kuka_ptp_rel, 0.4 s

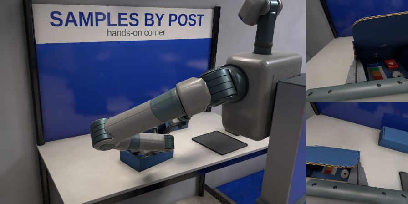R joints 76 21 -112 120 26 -87 113, 582 -49 933, 64 0 -77, -1 -100 -1, 2. L joints 57 39 -111 121 -18 -87 109, 587 174 901, 88 1 -47, 2 -100 1, 2. Torso joints 835. Base. Camera -474 1025 1589, 70 -65 -30, -67 -74 3

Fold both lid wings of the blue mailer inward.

R: PTP_REL {A1 -0.06, A2 -0.09, A3 -0.14, A4 -0.02, A5 -0.35, A6 -0.27, A7 0.08}
R: GRIP(26.3)
L: GRIP(3.5)
